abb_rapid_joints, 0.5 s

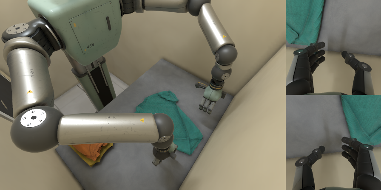R joints 91 25 -105 80 -68 -2 57, 630 -138 121, 14 6 -99, 4 100 6, 45, tips 0 -32 145, 23 30 146, 0 31 147, -23 31 147. L joints 94 32 -111 74 -62 4 43, 670 224 127, 18 -8 -98, 3 100 -7, 45, tips 0 32 145, 23 -30 147, 0 -31 147, -23 -30 147. Torso joints 790. Base. Camera 650 -291 785, -38 42 -82, 76 65 -2
T_ROB_R: MoveAbsJ [90.6,25.5,-105.1,79.5,-67.9,-1.6,56.9], vmax, fine, tool0;
T_ROB_R: g_MoveTo 45.3;
T_ROB_R: Set_thumb [0.0,-32.3,144.9];
T_ROB_R: Set_index [23.0,30.3,146.4];
T_ROB_R: Set_middle [0.0,30.7,146.6];
T_ROB_R: Set_ring [-23.0,30.6,146.6];
T_ROB_L: MoveAbsJ [93.6,32.1,-110.7,74.5,-61.8,3.7,42.6], vmax, fine, tool0;
T_ROB_L: g_MoveTo 44.8;
T_ROB_L: Set_thumb [0.0,31.8,144.8];
T_ROB_L: Set_index [23.0,-30.3,146.6];
T_ROB_L: Set_middle [0.0,-30.7,146.6];
T_ROB_L: Set_ring [-23.0,-30.3,146.9];
Set_torso [789.7];
Set_base [0.0,0.0,0.0];

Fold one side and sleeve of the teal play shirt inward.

T_ROB_R: MoveAbsJ [90.8,26.2,-104.9,81.3,-68.1,-2.3,57.8], vmax, fine, tool0;
T_ROB_R: g_MoveTo 45.5;
T_ROB_R: Set_thumb [0.0,-32.4,144.9];
T_ROB_R: Set_index [23.0,30.4,146.3];
T_ROB_R: Set_middle [0.0,30.9,146.5];
T_ROB_R: Set_ring [-23.0,30.7,146.5];
T_ROB_L: MoveAbsJ [94.0,32.9,-110.4,76.3,-61.9,3.0,43.4], vmax, fine, tool0;
T_ROB_L: g_MoveTo 44.5;
T_ROB_L: Set_thumb [0.0,31.9,144.8];
T_ROB_L: Set_index [23.0,-30.4,146.5];
T_ROB_L: Set_middle [0.0,-30.8,146.5];
T_ROB_L: Set_ring [-23.0,-30.4,146.9];
Set_base [-56.6,-5.3,0.4];
